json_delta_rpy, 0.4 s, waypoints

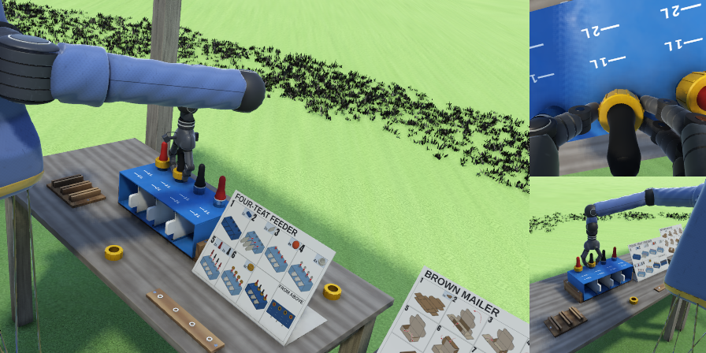R 798 -103 183, 0 0 -100, 46 89 0, 48, tips 0 -33 176, 15 38 178, -15 36 178. Base. Camera -665 -1280 1093, 79 45 -43, 55 -83 14

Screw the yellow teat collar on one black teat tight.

{"arm": {"position": {"x": -0.7, "y": 1.5, "z": 0.0}, "rotation": {"roll": 0.0, "pitch": 0.2, "yaw": -32.7}, "grip": 0.22, "thumb": {"thumb_x": 0.0, "thumb_y": 13.4, "thumb_z": -3.6}, "index": {"index_x": 0.0, "index_y": -10.3, "index_z": -2.0}, "middle": {"middle_x": 0.0, "middle_y": -11.3, "middle_z": -2.9}}, "base": {"forward": 0.0, "left": -0.1, "turn_left": 0.0}}
